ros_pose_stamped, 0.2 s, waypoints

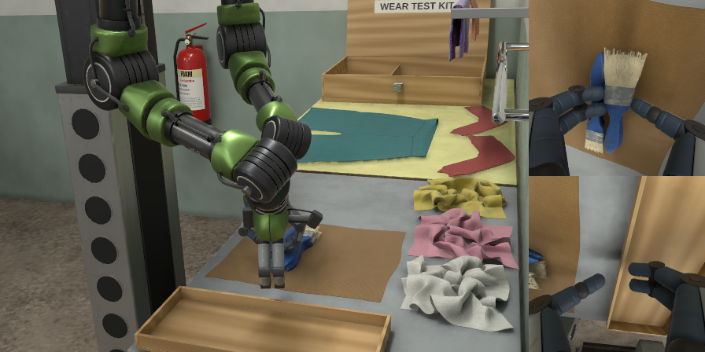R 303 -250 862, 0 0 -100, 27 -96 0, 28, tips 0 -23 129, 12 22 131, -12 22 131. L 252 -64 825, 21 0 -98, -98 -4 -21, 29, tips 0 25 129, 12 -22 130, -12 -20 130. Base. Camera 628 -1185 1405, -32 89 -34, 95 32 -5
right_pose: {position: {x: 0.3029, y: -0.2504, z: 0.8617}, orientation: {x: -0.991, y: -0.134, z: -0.002, w: 0.001}}
right_gripper: {position: 0.0279}
right_thumb: {thumb_x: 0.0000, thumb_y: -0.0230, thumb_z: 0.1293}
right_index: {index_x: 0.0115, index_y: 0.0219, index_z: 0.1307}
right_middle: {middle_x: -0.0115, middle_y: 0.0222, middle_z: 0.1308}
left_pose: {position: {x: 0.2524, y: -0.0638, z: 0.8247}, orientation: {x: -0.717, y: 0.689, z: -0.075, w: 0.074}}
left_gripper: {position: 0.0292}
left_thumb: {thumb_x: 0.0000, thumb_y: 0.0250, thumb_z: 0.1288}
left_index: {index_x: 0.0115, index_y: -0.0222, index_z: 0.1303}
left_middle: {middle_x: -0.0115, middle_y: -0.0202, middle_z: 0.1303}
base: {forward: 0.0000, left: 0.0000, turn_left: 0.000}

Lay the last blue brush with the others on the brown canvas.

right_pose: {position: {x: 0.3030, y: -0.2505, z: 0.8616}, orientation: {x: -0.991, y: -0.134, z: -0.001, w: 0.001}}
right_gripper: {position: 0.0281}
right_thumb: {thumb_x: 0.0000, thumb_y: -0.0226, thumb_z: 0.1291}
right_index: {index_x: 0.0115, index_y: 0.0220, index_z: 0.1306}
right_middle: {middle_x: -0.0115, middle_y: 0.0223, middle_z: 0.1307}
left_pose: {position: {x: 0.2522, y: -0.0643, z: 0.8227}, orientation: {x: -0.717, y: 0.689, z: -0.075, w: 0.074}}
left_gripper: {position: 0.0147}
left_thumb: {thumb_x: 0.0000, thumb_y: 0.0228, thumb_z: 0.1280}
left_index: {index_x: 0.0115, index_y: -0.0202, index_z: 0.1296}
left_middle: {middle_x: -0.0115, middle_y: -0.0183, middle_z: 0.1297}
base: {forward: -0.0001, left: 0.0000, turn_left: 0.000}
